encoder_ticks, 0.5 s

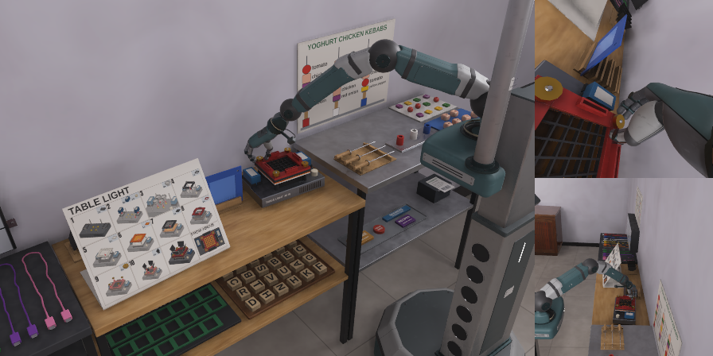R joints -40 64 67 9 -28, 623 467 119, 25 -16 -95, 47 88 -2, 31, tips 15 24 125, 24 70 125, 7 70 126. Torso joints 733. Base. Camera -704 1293 1033, 71 -46 -54, -56 -83 -3
1595,2778,2813,2155,1730,31,15,24,125,24,70,125,7,70,126,733,0,0,2048

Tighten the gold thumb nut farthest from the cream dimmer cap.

1595,2777,2814,2154,1731,4,15,30,124,24,62,126,7,63,125,733,0,0,2048
